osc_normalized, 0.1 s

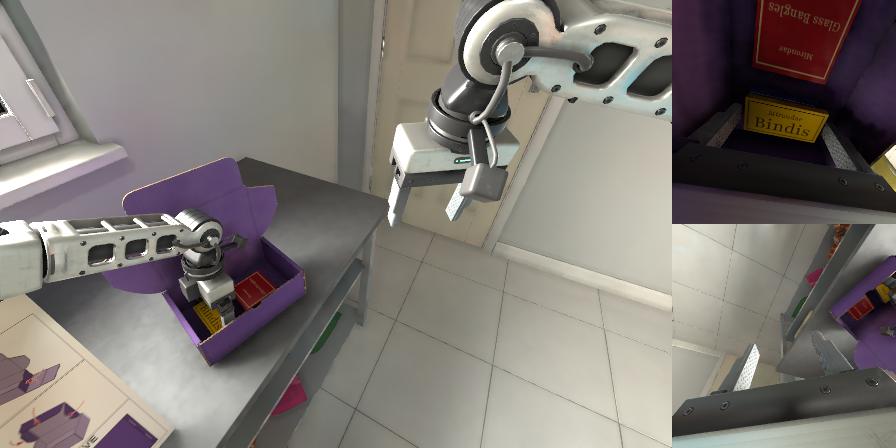R 403 -175 327, 21 0 -98, 0 100 0, 70. L 505 180 33, -8 11 -99, -81 -59 0, 107. Base. Head -9 40. Camera 124 -13 560, 76 -12 -64, -16 -99 0

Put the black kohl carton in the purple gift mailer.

[0.000, 0.000, 0.000, 0.000, 0.000, 0.000, -0.28, 0.000, -0.001, 0.056, 0.000, 0.000, 0.000, -1.00, 0.000, 0.000, 0.000, 0.000, 0.000]
